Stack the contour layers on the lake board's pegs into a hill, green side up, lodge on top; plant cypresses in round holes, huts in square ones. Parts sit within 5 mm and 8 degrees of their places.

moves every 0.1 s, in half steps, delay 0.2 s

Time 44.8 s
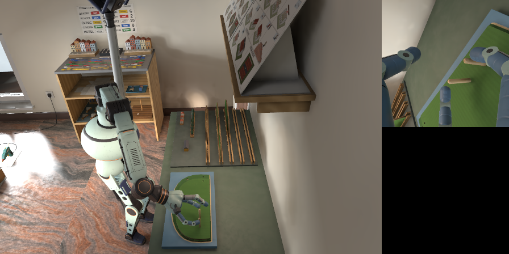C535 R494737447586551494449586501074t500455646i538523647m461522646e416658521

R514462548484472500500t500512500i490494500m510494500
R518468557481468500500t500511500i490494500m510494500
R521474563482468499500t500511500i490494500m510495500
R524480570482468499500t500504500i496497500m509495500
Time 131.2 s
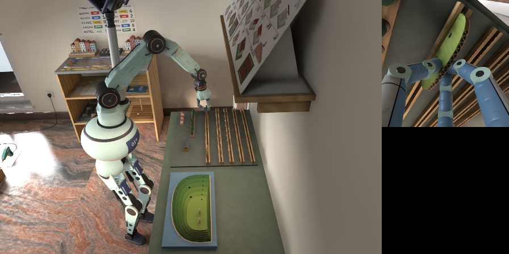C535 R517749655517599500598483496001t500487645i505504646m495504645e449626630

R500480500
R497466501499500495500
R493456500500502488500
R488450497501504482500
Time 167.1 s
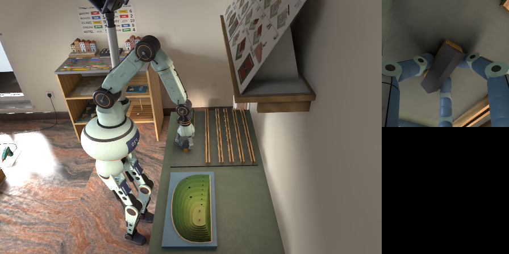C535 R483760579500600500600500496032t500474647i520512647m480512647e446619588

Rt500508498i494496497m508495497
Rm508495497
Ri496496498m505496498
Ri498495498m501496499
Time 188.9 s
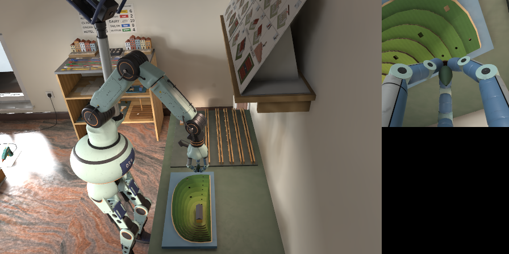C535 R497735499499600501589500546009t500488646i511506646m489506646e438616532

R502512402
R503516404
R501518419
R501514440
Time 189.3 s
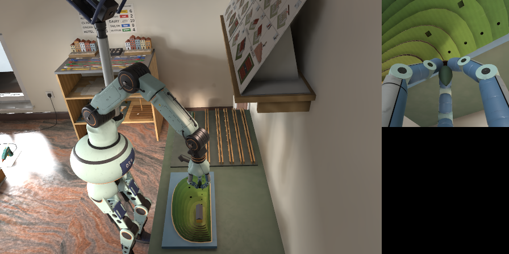C535 R497737476499600501589500546009t500488646i511506646m489506646e440624520

R502510462
R501506479
R501502491
hold
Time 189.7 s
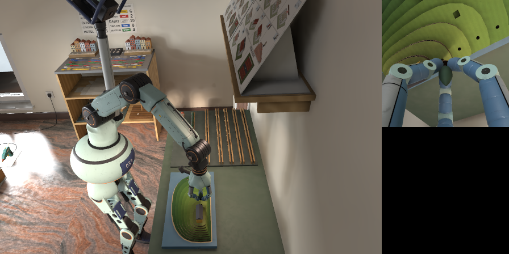C535 R497740464499600501589500546009t500488646i511506646m489506646e441631512

hold
hold
R500502500
R500506500
R501508498
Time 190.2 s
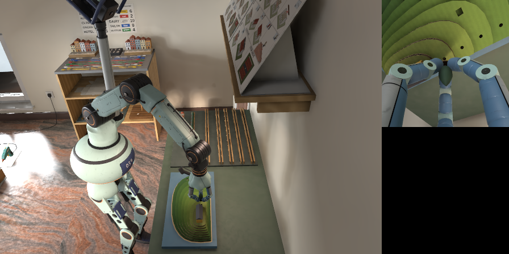C535 R497740463500600500589500546009t500488646i511506646m489506646e441632512

R503510499
R503510499
R501510498
R501510498
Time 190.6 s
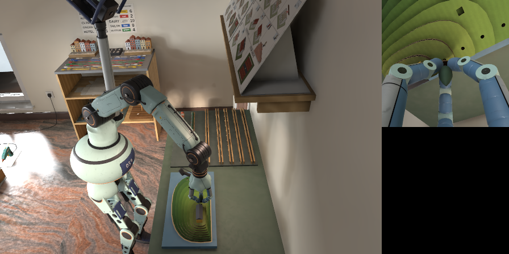C535 R498742463500600500589500546009t500488646i511506646m489506646e442633511

R501512498
R501512498
R500512500
R500510500
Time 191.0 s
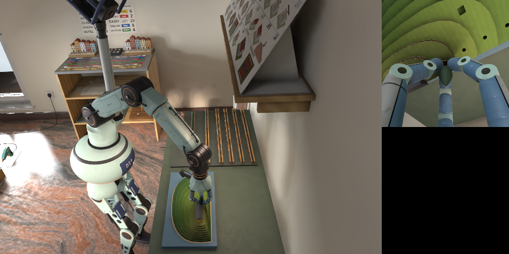C535 R498745463500600500589500546009t500488646i511506646m489506646e443634511

R500508500
R500506500
hold
hold
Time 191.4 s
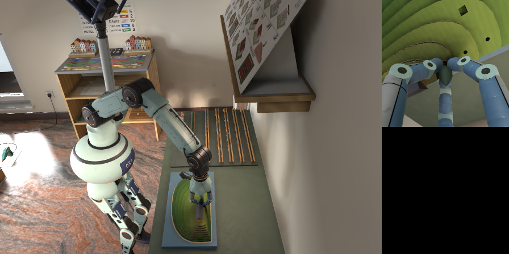C535 R498747463500600500589500546009t500488646i511506646m489506646e443636510

Rt500504498i495497497m506498497
Rt500499500i500499500m501500500
Rt500498500i502501500m498501500
Rt500496500i503502500m497502500
Ri503502500
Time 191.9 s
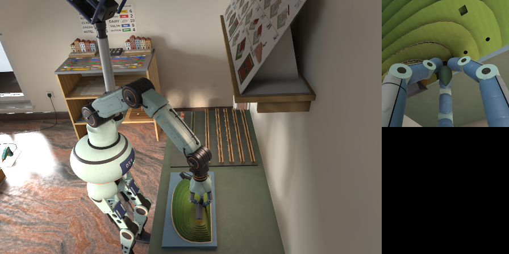C535 R498747463500600500589500546010t500487646i511506646m489507646e443636510

Rt500498500
Rm498501500
hold
R500500500t500488501i512507501m490506501
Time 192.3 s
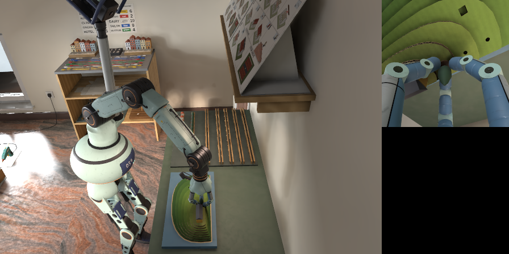C535 R498747463500600500589500546015t500484646i513507646m487508646e443636510

R500496500t500485501i514509501
R500486500t500485501i514509501
R500474500t500496500i505503500m497502500
R500462504t500502500i499499500
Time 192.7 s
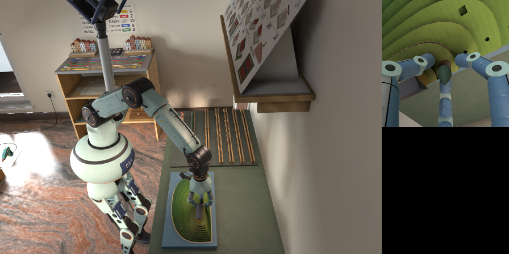C535 R498746463500600500589500546037t500472647i523513647m479513647e443635510

R500452512t500504500
R501452531i497498500
R500460556
R498472578
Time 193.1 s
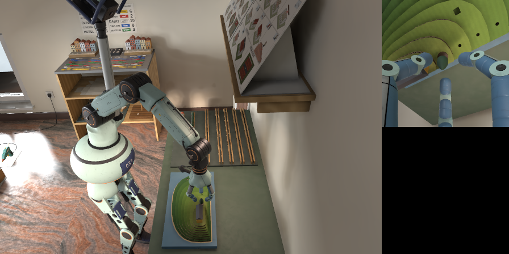C535 R498737465500600500589500545039t500472647i525514647m477514646e441631513

R498482594
R498488606
R496492609
R497494607t500503499i497499499m502499499
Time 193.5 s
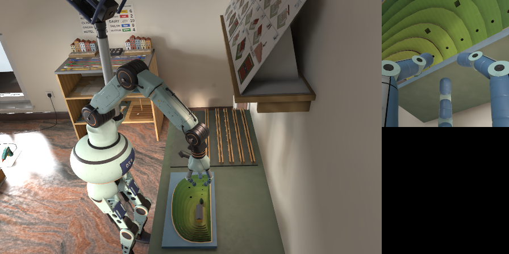C535 R498732483500600500589500546038t500473647i523513647m477514646e438621522

R498496606t500506498i493496497m506496498
R497498607t500502499i498499499m502499499
R497498607t500503499i495497499m505497499
R496498609t500499501i501500501m500500501
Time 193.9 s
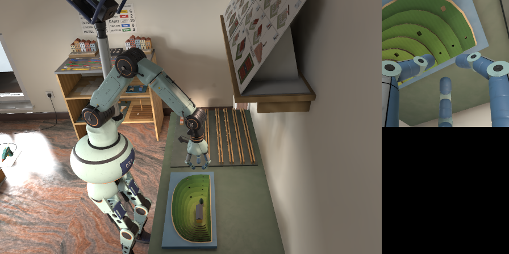C535 R497730507500600499589501546030t500476646i520511645m480512645e436614534

R497500607t500503499i496498499m504498499
R498502606502498501500t500498501i502501501m498501501
R500502607t500499501
R497504607
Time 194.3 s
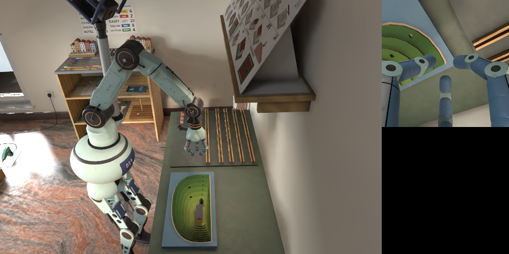C535 R497730531500600499589501546026t500478645i518510645m482510645e434609545

R497504607i502501501m498501501
R497504607
R498504610
R498506606
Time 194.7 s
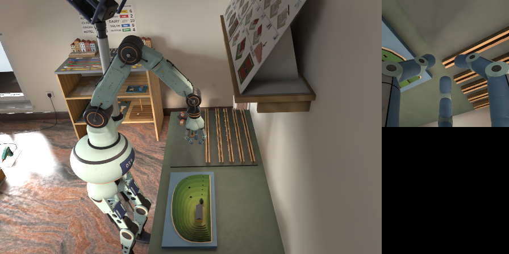C535 R496731554499600499589501546031t500476647i520511646m480512646e434608555

R499506604
R497508607
R496508609
R498510606
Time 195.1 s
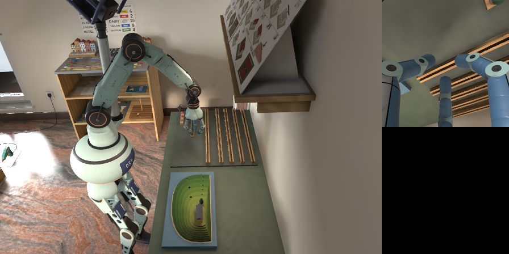C535 R496733581499600499589501546032t500476647i520512647m479512647e435609568

R499510608
R498512606
R496514605
R498516606
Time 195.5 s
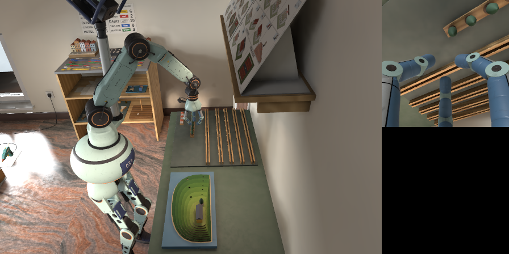C535 R495734602499600499589501546032t500476647i520512647m479512647e437612577

R499516604
R496520605
R496524605501498498500
R497528603
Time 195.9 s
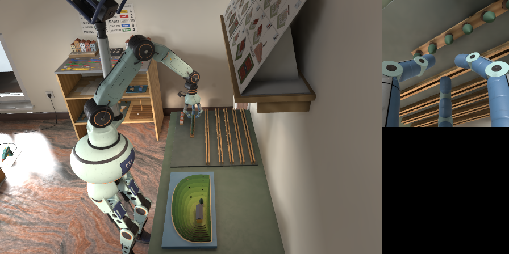C535 R495738625499600499589501546032t500476647i520512647m479512647e439618589

R497532596
R499534585
R499536564
R500532544
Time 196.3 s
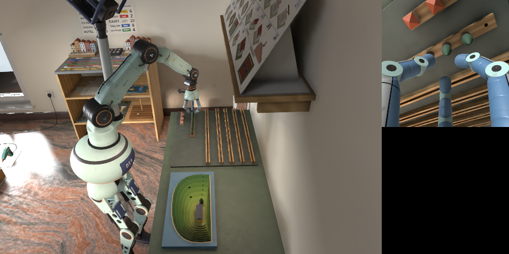C535 R494745647500600499588501547032t500476647i520512647m479512647e441628602

R500520523
R499510509
R501504503
hold
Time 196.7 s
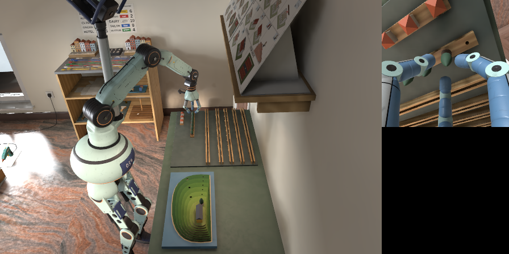C535 R494750656500600499588501547032t500476647i520512647m479512647e442635609

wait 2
R498508499
R498518499502502501500
R500528500
R501532498
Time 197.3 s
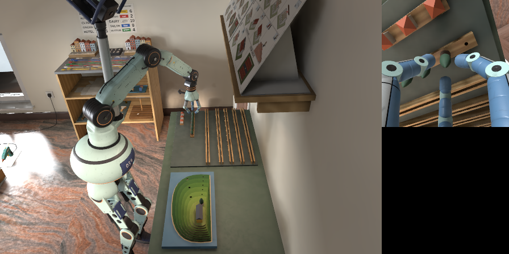C535 R494751656500600500588500547032t500476647i520512647m479512647e443636609

R501526498
R500518500
R498510499
hold
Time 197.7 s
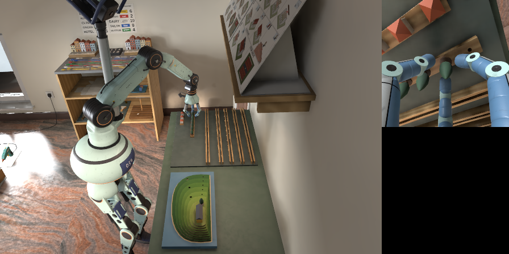C535 R494757656499600500589500546032t500476647i520512647m479512647e444639610

R500500500
Rt500505500i496498500m504498500
hold
Rt500505500i496498500m504497500
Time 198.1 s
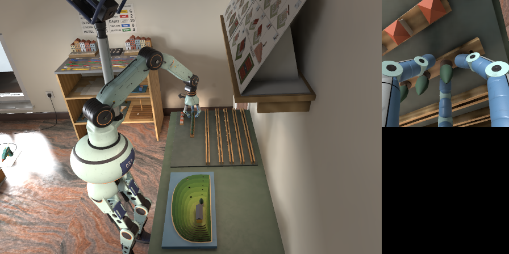C535 R494759656500600500589500546031t500476647i520512647m479512647e444640611

Rt500505500i496497500m504497500
Rt500505500i496497500m504497500
Rt500505500i496497500m505498500
Rt500505500i495498500m505498500
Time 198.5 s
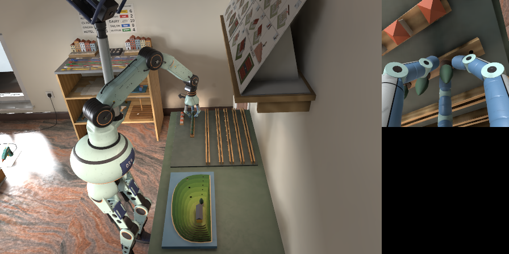C535 R494759656500600500589500546020t500483647i516509647m484509647e444640611

Rt500505500i495498500m505498500
Rt500505500i499500500m502498500
Rt500503498i496497497m504497497
Rt500505496i491495494m509494494
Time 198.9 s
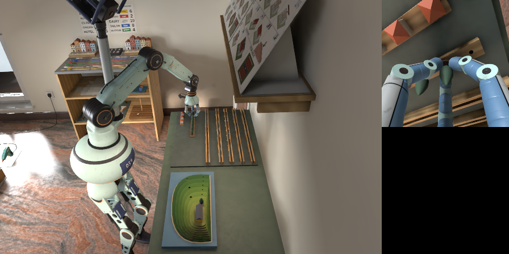C535 R494759656500600500589500546011t500488647i512507648m488507648e444640611

Rt500508495i488493492m512493492
Rt500508496i489494494
Rm511494494
hold
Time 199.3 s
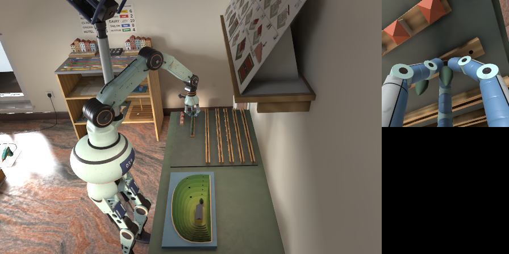C535 R494759656500600500589500546009t500489646i511506646m489506646e444640611

hold
R500494500
R500488500
R499474497
R500460493
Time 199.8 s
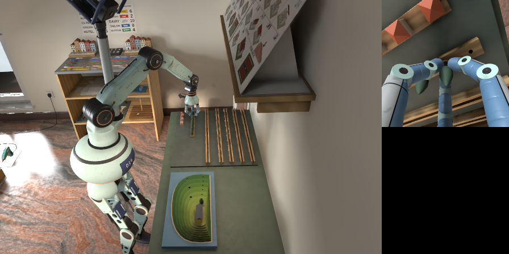C535 R494758656500600500589500546009t500489646i511506646m489506646e444640611

R502450478
R501448459
R502452434
R501460415
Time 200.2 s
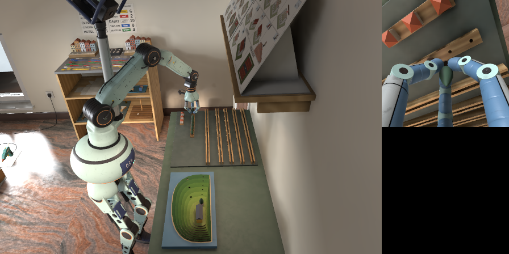C535 R494749652500600500589500546009t500489646i511506646m489506646e442634608

R503470404
R503476400
R503482397
R502484394
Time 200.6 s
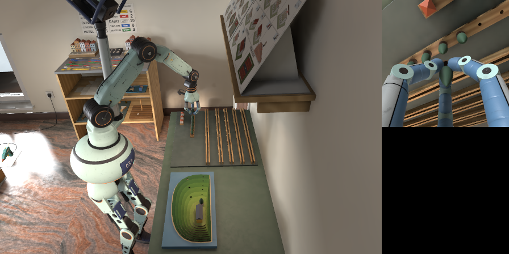C535 R495741634500600501589500546009t500489646i511506646m489506646e440623596

R504486395
R504488395
R504490395
R503492397498500499500
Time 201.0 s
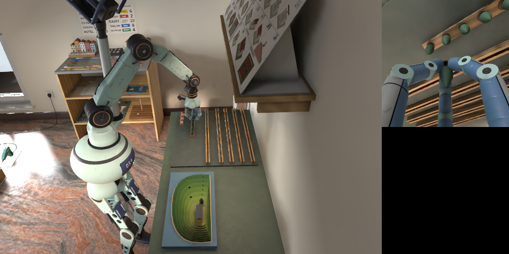C535 R495737610500600501589500546009t500489646i511506646m489506646e438615584

R501494396
R503494397
R504494395
R504496395
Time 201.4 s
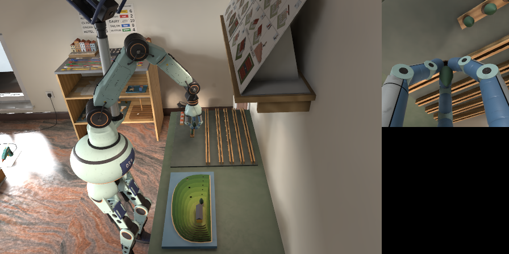C535 R495736587500600501589499546009t500489646i511506646m489506646e437611572

R503496397
R502498394
R502498394i489495495m511495494
R504500395
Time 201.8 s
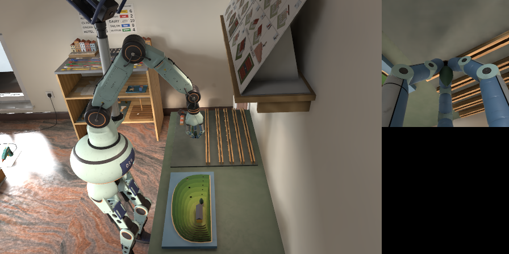C535 R496734564500600501589499546009t500489646i511506646m489506646e435609561

R504500395
R503502397
R504502398
R504504395
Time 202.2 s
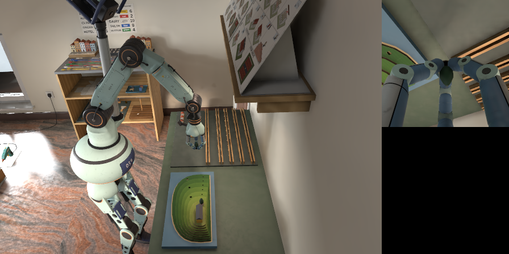C535 R496734541500600501589499546008t500489646i511506646m489507646e436610551

R504504395
R504506395
R503508397
R503508397
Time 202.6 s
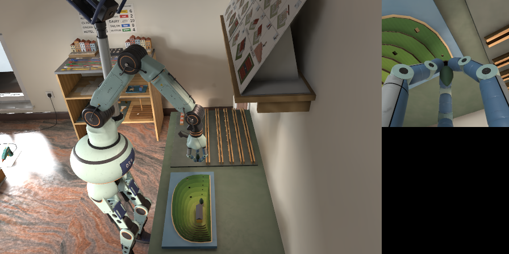C535 R497735517500600501589499546008t500489646i511506646m489507646e437612541

R504510395
R503512397
R503514400
R502516410
